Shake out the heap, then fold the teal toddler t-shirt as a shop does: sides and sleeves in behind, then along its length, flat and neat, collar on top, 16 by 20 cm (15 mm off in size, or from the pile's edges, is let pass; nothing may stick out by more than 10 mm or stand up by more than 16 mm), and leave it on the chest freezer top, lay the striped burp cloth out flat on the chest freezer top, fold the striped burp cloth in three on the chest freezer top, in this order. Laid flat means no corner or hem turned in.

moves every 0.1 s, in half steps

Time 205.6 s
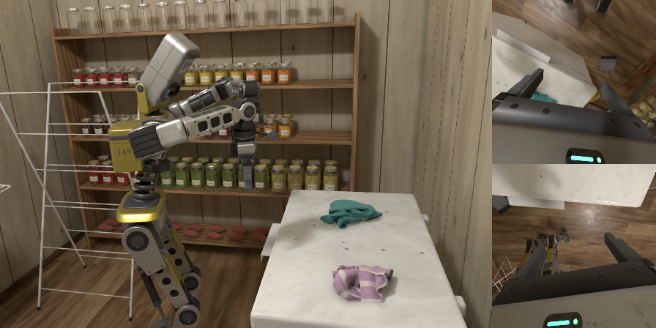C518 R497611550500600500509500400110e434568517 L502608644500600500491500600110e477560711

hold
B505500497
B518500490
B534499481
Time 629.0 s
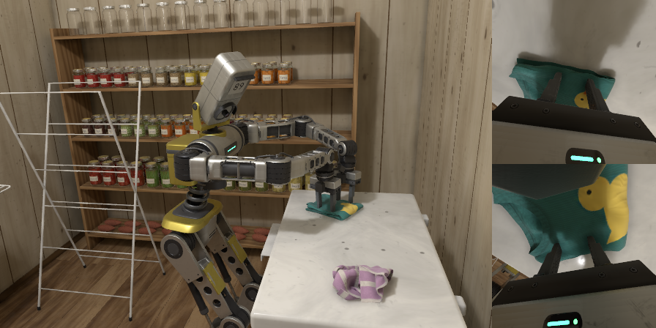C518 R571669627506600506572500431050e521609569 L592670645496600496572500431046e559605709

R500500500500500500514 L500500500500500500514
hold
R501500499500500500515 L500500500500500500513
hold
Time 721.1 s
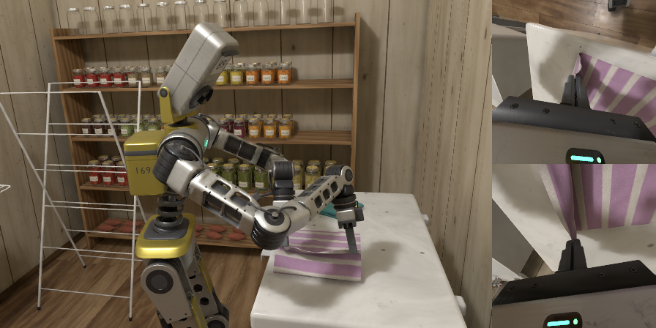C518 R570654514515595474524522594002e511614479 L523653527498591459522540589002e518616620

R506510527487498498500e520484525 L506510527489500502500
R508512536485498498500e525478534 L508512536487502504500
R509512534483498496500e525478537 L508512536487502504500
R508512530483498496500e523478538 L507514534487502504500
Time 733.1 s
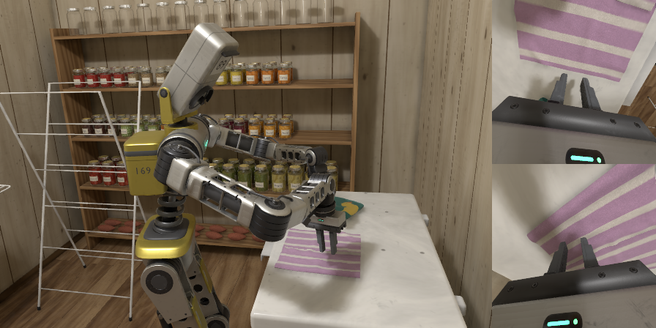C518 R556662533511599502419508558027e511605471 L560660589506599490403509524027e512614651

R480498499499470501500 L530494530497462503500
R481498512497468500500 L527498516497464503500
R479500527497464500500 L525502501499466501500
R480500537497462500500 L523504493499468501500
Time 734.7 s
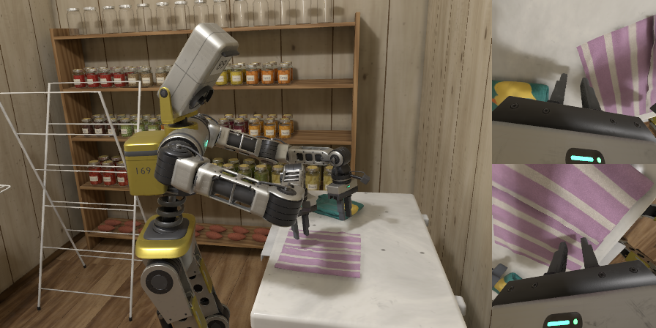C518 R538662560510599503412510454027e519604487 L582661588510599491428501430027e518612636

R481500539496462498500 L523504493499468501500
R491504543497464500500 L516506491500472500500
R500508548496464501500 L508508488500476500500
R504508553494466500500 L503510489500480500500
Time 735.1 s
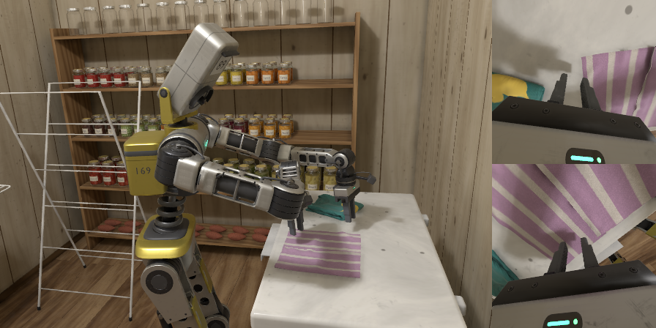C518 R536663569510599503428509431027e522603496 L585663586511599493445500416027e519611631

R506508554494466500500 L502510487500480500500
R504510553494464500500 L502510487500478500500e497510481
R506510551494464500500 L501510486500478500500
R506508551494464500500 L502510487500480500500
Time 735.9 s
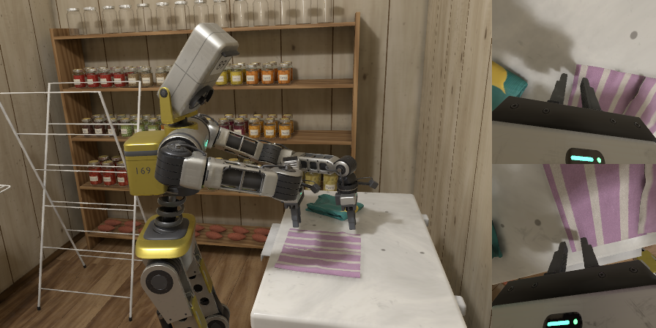C518 R539667591509600499472501404027e522602521 L586667580514599497473500404027e519613624

R501502510
hold
hold
L500500500
Le504490504
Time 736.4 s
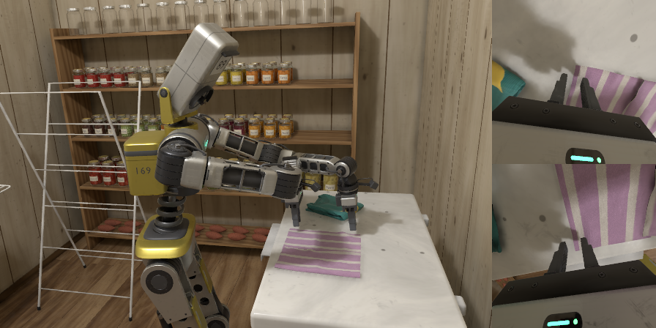C518 R539667593509600499475501403027e522602523 L586667580514599497475501403027e519613623

Le508480509
Le509476510
L500500500e510478508
R500504500 L499504499e508484503
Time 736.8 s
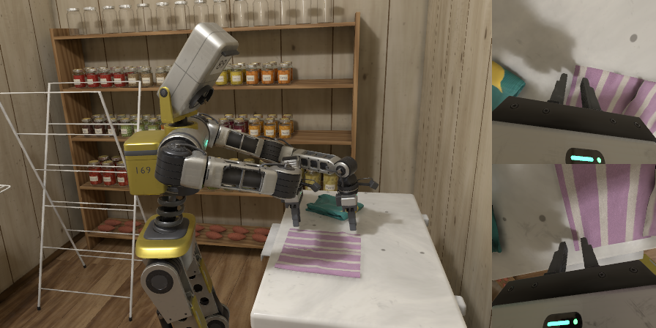C518 R539667593509600499475501403027e522602523 L586667580514599497475501403027e521609625

R500512500499500501500 L502514496499500501500e502494496
R500520500496500501500 L500522494
R500524500 L500524492496500501500
R500520500 L500522494
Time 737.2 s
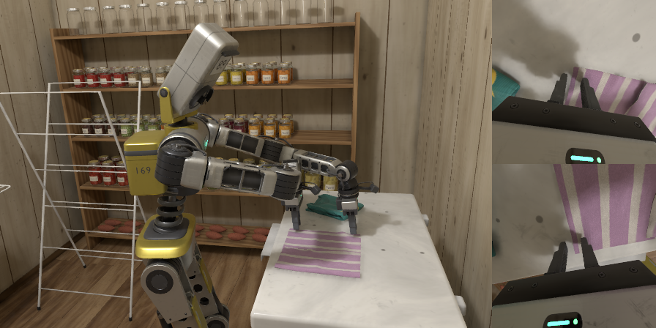C518 R539671592508600497475499403027e522603524 L586671579513599496475499403027e521609623

R499512501499500501500 L500512497
hold
L500500500
hold
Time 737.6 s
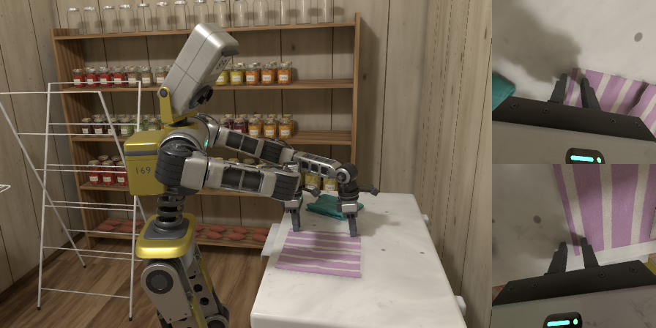C518 R539672593508600496475498403027e521604525 L586672579513599495475498403027e520609623

hold
R501502499 L500502500
R501506499
R500508500 L501504499
R500508500500500500497 L501502499500500500497
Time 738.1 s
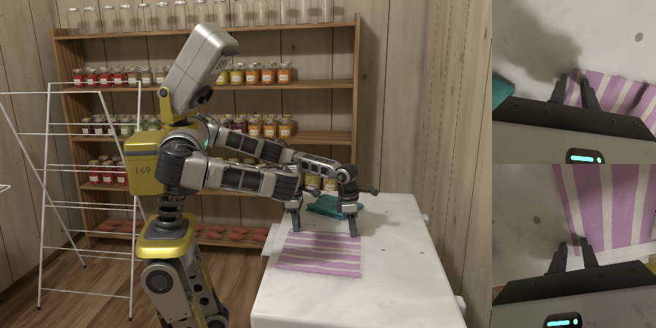C518 R539673593508600496475498403027e521604525 L586673579513599495475499403027e520609622

L500502500
R500506500500500500496 L500504500500500500496
hold
R500506500501500499496 L501504501500500500496
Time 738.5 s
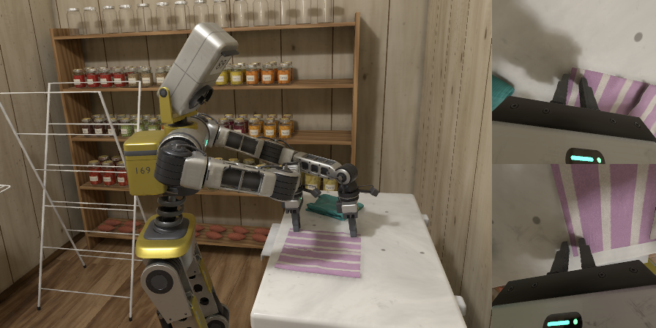C518 R539673592508600496475498403020e521604525 L586673578513599495475498403021e520609622

hold
R500506500500500500497 L501506501501500501496
hold
hold
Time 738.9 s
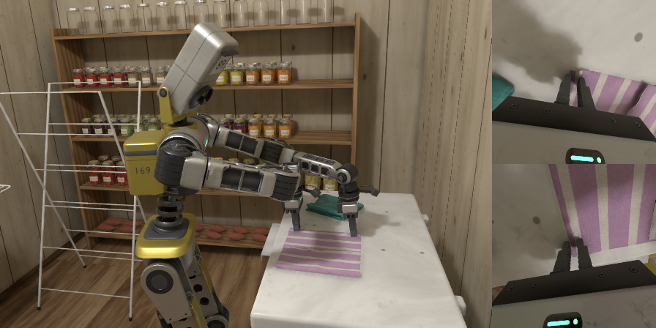C518 R539673592508600496475498403014e521604525 L586673578513599495475499403014e521609622

hold
R500504500500500500496 L501504501500500500496
hold
R500506500500500500497
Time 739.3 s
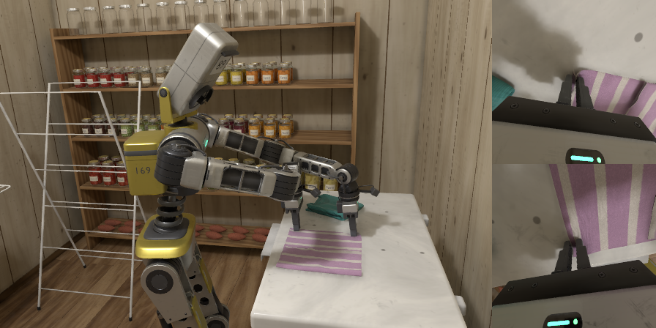C518 R539673592508600496475498403010e521604525 L586673578513599495475498403010e521609622

hold
R500506500500500500503
hold
R501500501 L500500500
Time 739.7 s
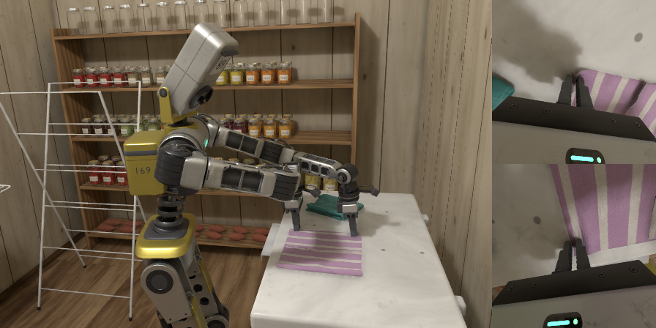C518 R539673593509600496475498403009e521604525 L586673578513599495475498403010e521609622

hold
hold
hold
hold
R500498500500500500505 L500502500500500500497
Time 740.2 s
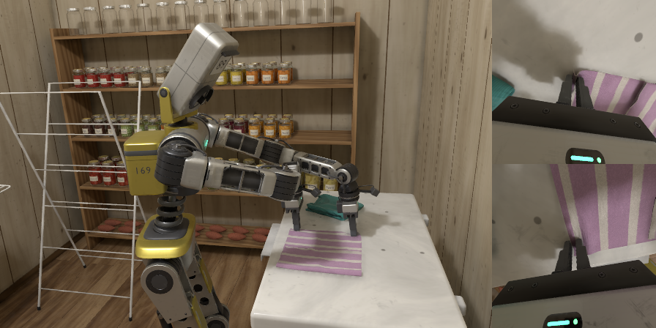C518 R539673593508600496475498403011e521604525 L586673578513599495475499403010e521609622

R500494500501500501504
R500492500503500500500
R501492501501500499506 L500502500500500500506
hold
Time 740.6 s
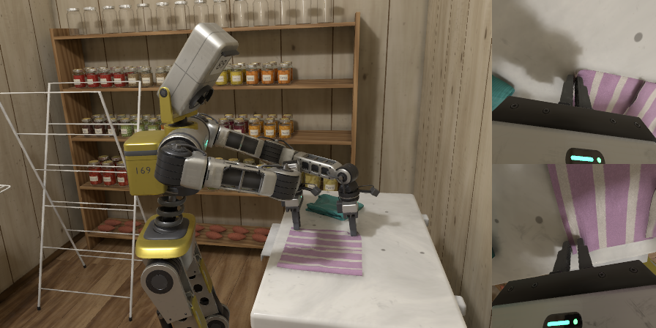C518 R539671593508600497475499403014e521604525 L586673578513599495475498403006e521609622

R500498503500500500514 L501502501500500500497
hold
hold
hold
hold
L500502500500500500506
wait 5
R500502500
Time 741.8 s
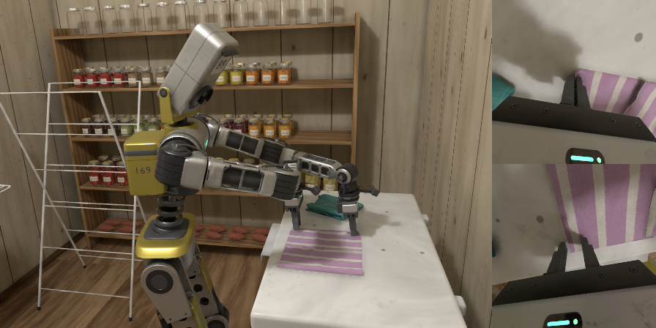C518 R539671593509600497475499403028e521603525 L586673578513599495475498403003e521609622

R500506500
R501508499
R501508499
R501508499
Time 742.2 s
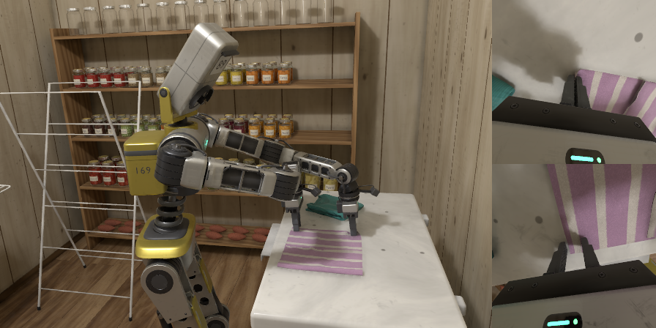C518 R539672593508600497475499403028e521604525 L586673578513599495475498403003e521609622

R500508500
R500506500500500500496
R500508500
R500508500500500500497
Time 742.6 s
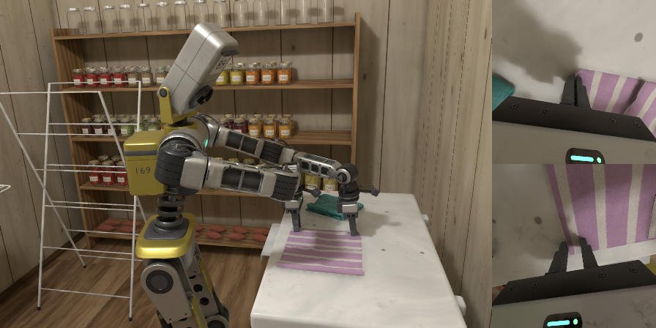C518 R539673593509600497475499403025e521604525 L586673578513599495475498403003e521609622

hold
hold
hold
R500506500501500501496
hold
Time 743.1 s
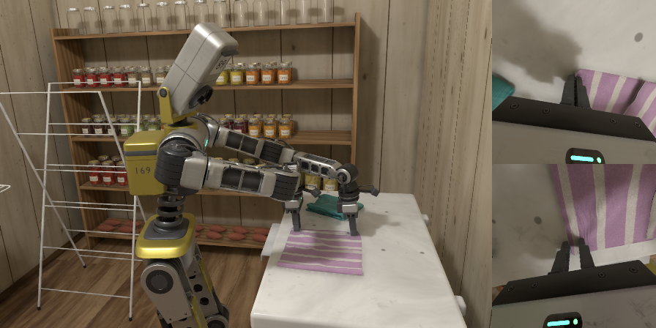C518 R539673593508600497475499403018e521604525 L586673578513599495475498403003e521609622

hold
hold
R501508501
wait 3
R500508500500500500496
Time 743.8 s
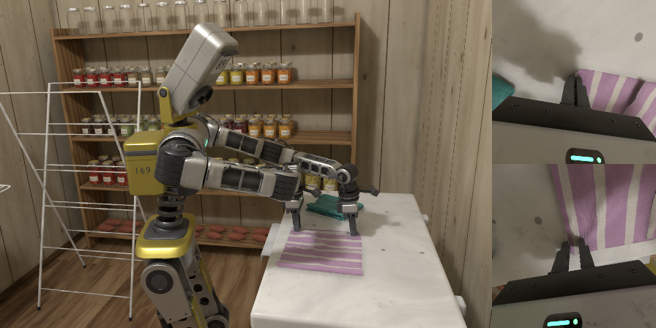C518 R539673593508600497475499403018e521604525 L586673578513599495475498403003e521609622

hold
R500508500501500499497
hold
hold
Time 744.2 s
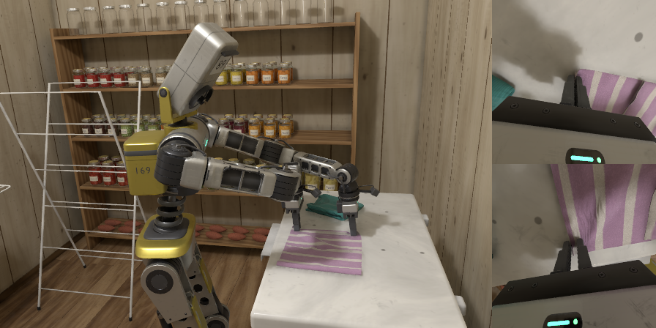C518 R539673593508600498475500403013e521604525 L586673578513599495475498403003e521609622

hold
R500508500500500500497
hold
R500508500500500500497
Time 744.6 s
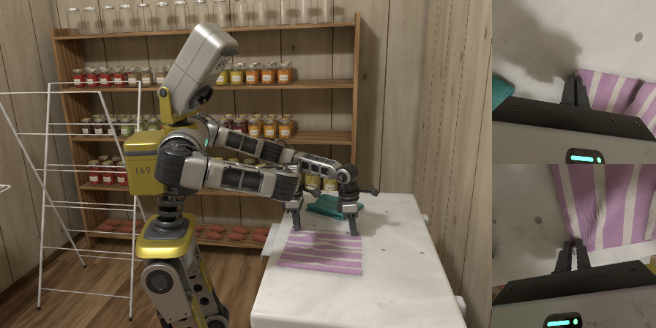C518 R539673593508600498475500403007e521604525 L586673578513599495475498403003e521609622

hold
R500508497500500500497
hold
R500510497
hold
hold
R500510497499500501506
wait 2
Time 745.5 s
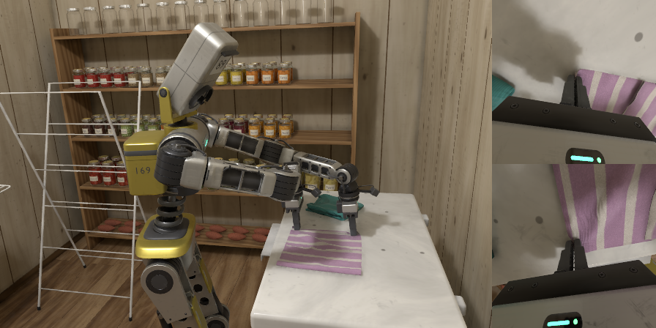C518 R539672593508600498475500403004e521604525 L586673578513599495475498403003e521609622

hold
hold
R498498491501500499500 L500488494501500499500
R496486487506500497500 L498476489504500499500
R497476484509500495506 L498470486504500499500
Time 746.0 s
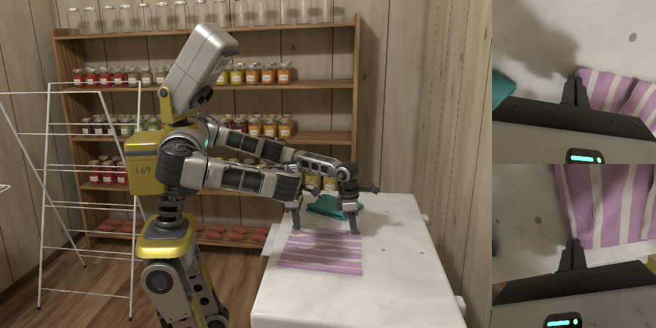C518 R539670591510600501475503403002e522604522 L586669577513599497475500403003e521608622

R497472484509500495506 L497470484504500499500
R494470478510500496500 L495468480506500497500
R493468471513500499500 L493468471506500497500
R491468466513500499500 L492470467506500497500
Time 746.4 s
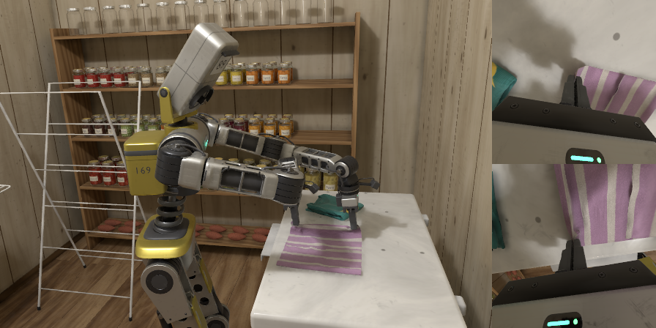C518 R538664586513599509475512404002e524601512 L585663572515599501475504403003e522605620

R491470466513500499500 L492468467506500497500
R490470468513500499500 L492468470506500497500
R489470467513500499500 L492470467506500497500
R489478461514500501500 L489478461509500495500
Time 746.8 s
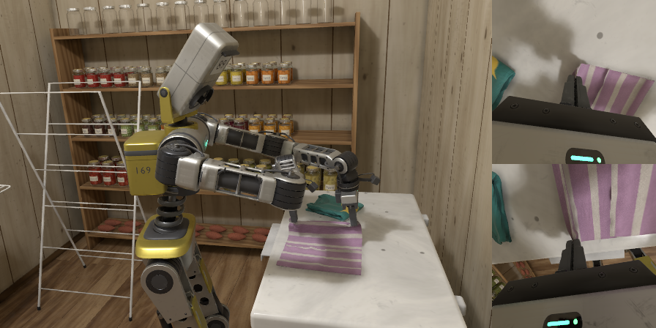C518 R535657579514597518475521405002e523599499 L583656565517598505475509404003e523602615

R488486454518500500500 L488486457510500493500
R486490451518498500500 L488488454512500492500
R486490451517498498500 L488488454512500492500
R487488453519500497500 L487490453512502492500
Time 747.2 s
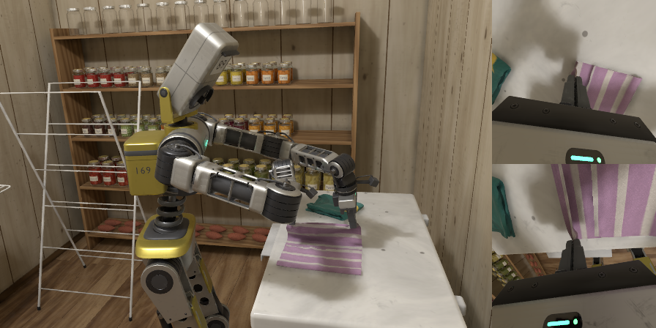C518 R533655569515594531477534409002e518600482 L580654555523597513476519405003e522599605

R487490455517500498500 L488490457510502493500
R492494473510500499500 L493492471507500496500
hold
hold
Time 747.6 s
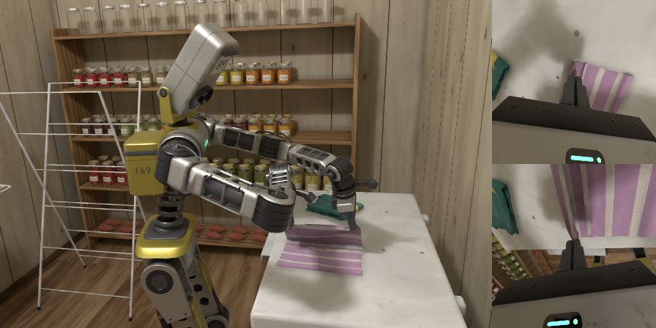C518 R531653564516591537477540411002e513600472 L579652550525595517476523406003e520597597

R500500500500500500500
R499500499
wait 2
L501502501
hold
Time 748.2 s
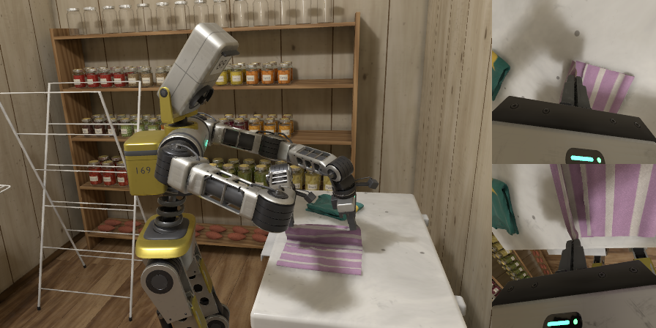C518 R531653564516591537477540411002e513600472 L579652550525595517476523406003e520597597

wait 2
L501500501
R500500503 L500500503 B500500498
R501500504501498501500 L501500504 B500500496
R501500504 L500502506500498500500 B500500494
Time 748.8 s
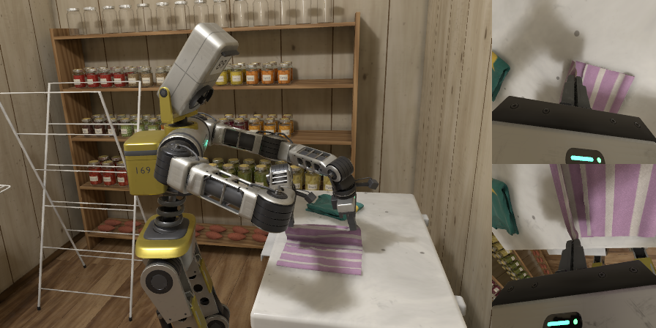C518 R531653564516591538477540412002e513600472 L579653550525595517475523406003e520597598

R500500506500498500500 L501500507 B500500492
R498500507500498500500 L501500510500498500500 B500500490
R500500508500496500500 L502500514500498500500 B500500489
R501500513 L502500520500496500500 B500500487
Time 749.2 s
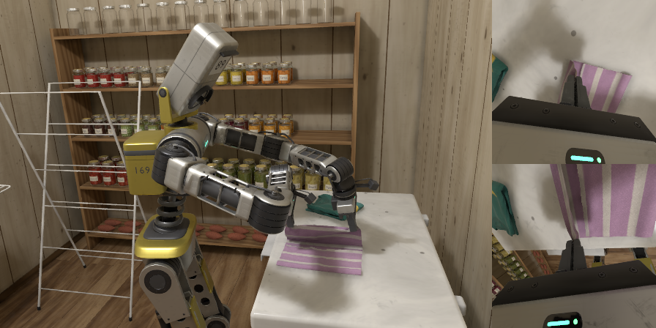C518 R531654563516591537476540412002e511601471 L578653549525595517474523406003e522598598

R501500516500496500500 L503500524500494500500 B500500485
R499500517500494500500 L503500524500494500500 B500500483
R499500520500494500500 L503500527500494500500 B500500482
R500500521500494500500 L504500531500494500500 B500500481
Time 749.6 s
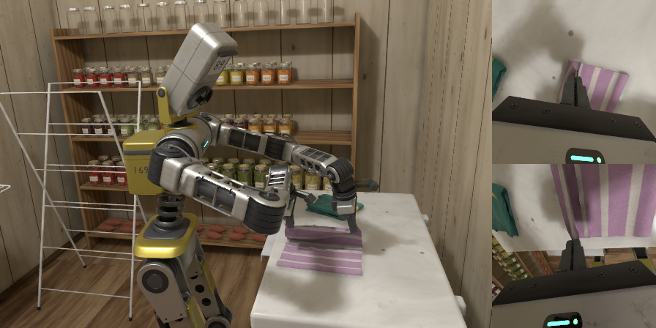C518 R531654562517591537475540412002e508601471 L578653547525595516474523406003e525599599

R500500524500492500500 L504500537500494500500 B500500479
R500500524500492500500 L505500539500492500500 B500500478
R500500527500492500500 L504500540500492500500 B500500477
R500500527501492499500 L505500541500492500500 B500500477
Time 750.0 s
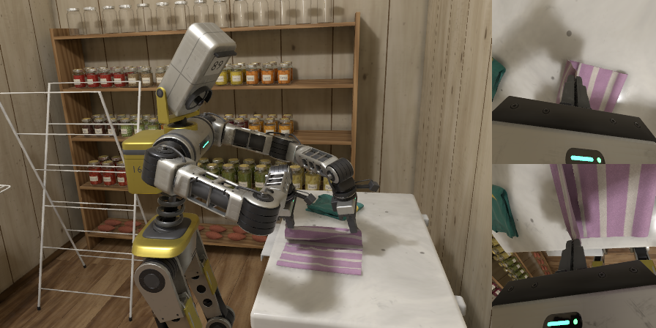C518 R531654561517592537474540412002e505601471 L578653546525595516473523407003e529599601

R500500530503490500500 L505500544500490500500 B500500476
R500500530501490501500 L505500547500490500500 B500500476
R500500533500490500500 L505502547500490500500 B500500476
R501500531500490500500 L506502548500490500500 B500500475
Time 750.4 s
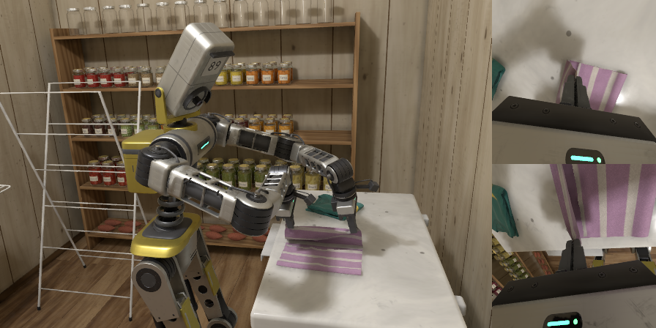C518 R531654561517591537474540412002e501602472 L578653546525595516473523407003e533600603

R501500531500490500500 L506500548500490500500 B500500475
R501500531500490500500 L505498547500490500500e504510540 B500500476
R500500533500490500500 L505500547500490500500 B500500477
R500500533500490500500 L506500548500490500500 B500500477
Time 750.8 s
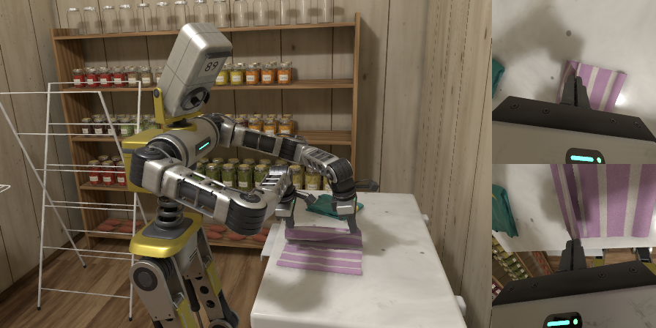C518 R531654561517591537474540412002e497602473 L578653546525595516473522406003e537602605

R501500531500492500500 L506500548503492500500 B500500477
R500500530500492500500 L506500546503492500500 B500500478
R498500528500490500500 L505502544500490500500 B500500480
R498500528500490500500 L503500543500490500500 B500500481
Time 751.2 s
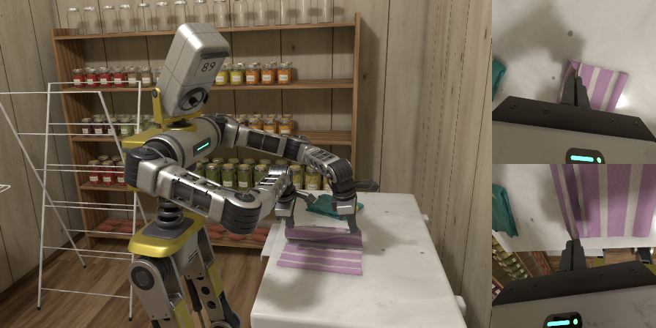C518 R531654562516591537475540412002e494602475 L578653547525595516474523406003e541603606

R501500528500492500500 L505500541500492500500 B500500482
R501500526500494500500 L505500539500492500500 B500500483
R500500524501494499500 L505500536500492500500 B500500485
R499500523501492499500 L502500533500494500500 B500500487
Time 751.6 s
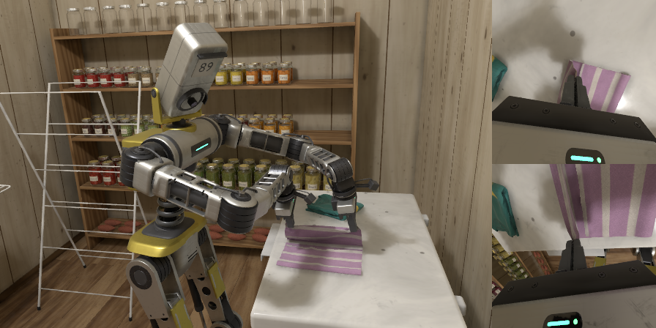C518 R531654562517591537475540412002e492602476 L578653548525595516474523406003e543603608

R499500520500492500500 L503500530500494500500 B500500489
R499500517 L503500527500494500500 B500500491
R499500514501496501500 L504500523 B500500493
R501500513501496501500 L503500519500496500500 B500500494
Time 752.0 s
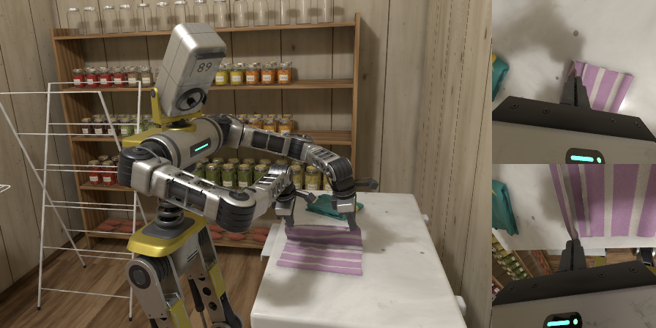C518 R531654564516591538476540412002e491602478 L579653550525595517475523406003e545603610

R501498510500496500500 L502500514
R500498508 L501500510 B500500498
R500500506500498500500 L501500510500498500500
R500502503 L501500507
